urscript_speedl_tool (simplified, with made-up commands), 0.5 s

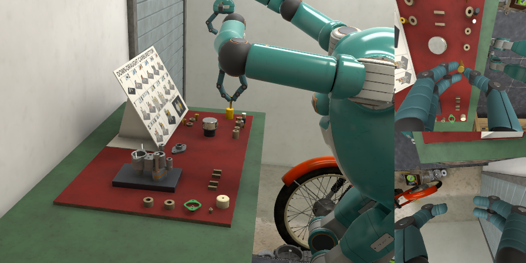R 113 312 1798, -1 100 0, -98 -1 18, 42, tips 0 -30 129, 12 29 130, -12 29 130. L 120 438 1348, 0 100 0, 98 0 -20, 3, tips 0 13 145, 12 -11 147, -12 -4 145. Base. Camera 610, 1 39 92, 100 -2 0

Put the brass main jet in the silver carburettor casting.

right: speedl(in_tool([0.000, 0.000, 0.000, 0.00, 0.00, 0.00]), a=5)
right: rq_move(170)
right: set_thumb([0.000, 0.000, 0.000])
right: set_index([0.000, 0.000, 0.000])
right: set_middle([0.000, 0.000, 0.000])
left: speedl(in_tool([-0.206, -0.114, -0.007, 0.01, -0.01, -0.14]), a=5)
left: rq_move(255)
left: set_thumb([0.000, 0.000, 0.000])
left: set_index([0.000, 0.000, 0.000])
left: set_middle([0.000, 0.000, 0.000])
set_base([0.000, 0.000, 0.000])
